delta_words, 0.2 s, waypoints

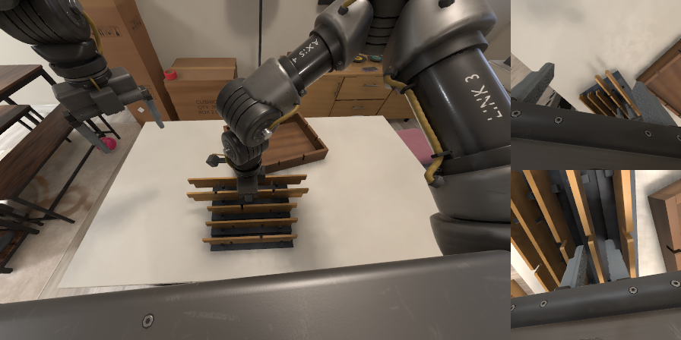R -20 450 248, 0 100 0, -4 0 100, 27. L -275 260 293, 0 100 0, 74 0 67, 110. Base. Camera 536, 0 80 59, 100 0 0

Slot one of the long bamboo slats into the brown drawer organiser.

R right 0 close 27 B500500500
